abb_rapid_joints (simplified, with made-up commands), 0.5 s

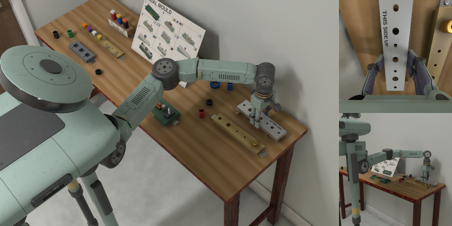R joints -18 98 93 71 82 90 40, 820 -193 36, 0 0 -100, -100 7 0, 54. Torso joints 590. Base. Camera -108 -880 1437, 37 53 -76, 75 -66 -9
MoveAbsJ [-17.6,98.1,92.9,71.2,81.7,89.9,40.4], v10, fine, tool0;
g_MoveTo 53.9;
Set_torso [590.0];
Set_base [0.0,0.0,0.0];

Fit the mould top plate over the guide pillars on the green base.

MoveAbsJ [-17.6,99.5,92.1,70.9,80.7,91.1,37.6], v20, fine, tool0;
g_MoveTo 44.2;
